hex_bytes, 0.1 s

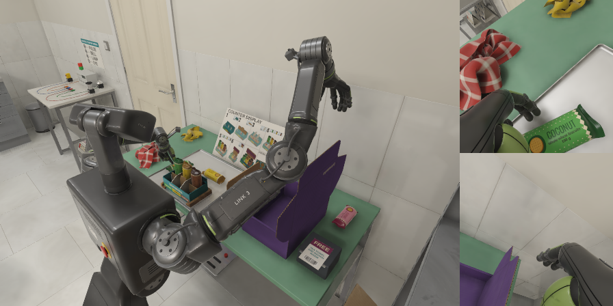R 288 351 783, 0 100 0, 82 0 57, 96, tips 15 -12 123, 21 106 124, 4 106 125, -13 107 122, -28 104 102. L -327 853 1254, 40 90 -16, 48 -35 -80, 66, tips 15 -6 124, 24 -87 125, 6 -87 125, -10 -41 66, -22 -39 59. Base. Camera 1732, -1 54 84, 100 2 0

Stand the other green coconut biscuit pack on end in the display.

80080080080080080000080080080080080080080080080080080080080080080087E82077B7F6767802500800800800800800800800800800800800800800800800800800800
